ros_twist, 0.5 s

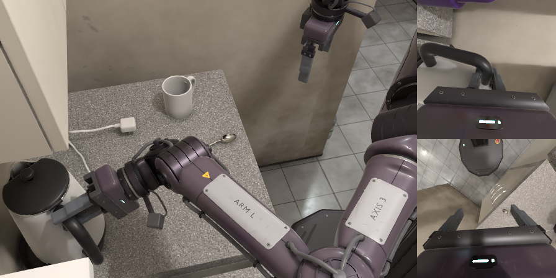R 307 38 265, 0 0 -100, 0 100 0, 110. L 525 605 217, 52 81 -27, 11 25 96, 24. Camera 128 758 865, 34 -53 -78, -85 -53 0

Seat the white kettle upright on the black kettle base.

right_twist: {linear: {x: -0.001, y: 0.000, z: 0.000}, angular: {x: 0.00, y: 0.00, z: 0.00}}
right_gripper: {position: 0.110}
left_twist: {linear: {x: 0.013, y: 0.014, z: -0.043}, angular: {x: 0.01, y: 0.01, z: 0.06}}
left_gripper: {position: 0.000}
